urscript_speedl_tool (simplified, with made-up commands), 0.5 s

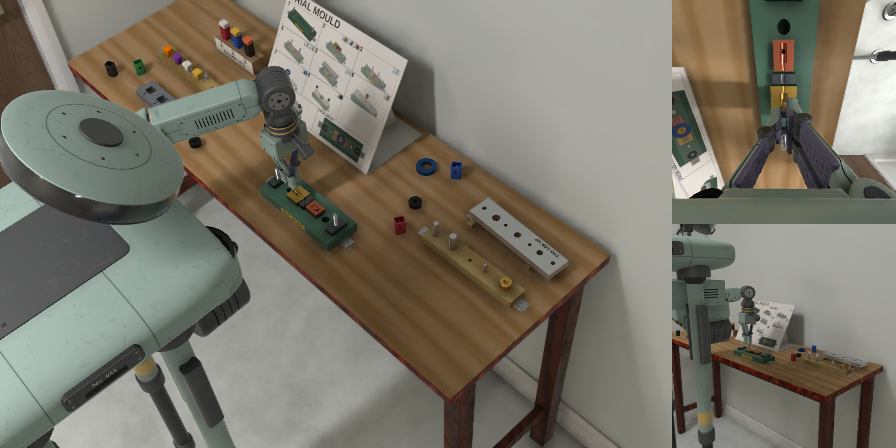R -219 1354 1283, 0 100 0, -75 0 -66, 4. Base. Camera 1437, -7 76 64, 100 9 0

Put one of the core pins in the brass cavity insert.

speedl(in_tool([0.000, -0.002, 0.013, 0.00, 0.00, 0.00]), a=5)
rq_move(255)
set_base([0.000, 0.000, 0.000])
